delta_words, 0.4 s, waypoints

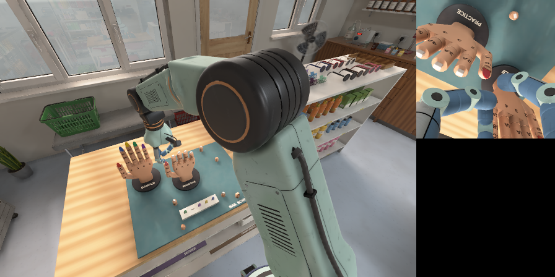R -168 480 423, 1 100 4, -90 3 -44, 17, tips 0 4 133, 20 11 147, -20 11 147. Base. Camera 712, 0 68 73, 100 0 0

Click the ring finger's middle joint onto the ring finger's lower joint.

R right 15 down 9 near 52 cw 15 tipleft 1 open 23t500469512i505503500m495503500
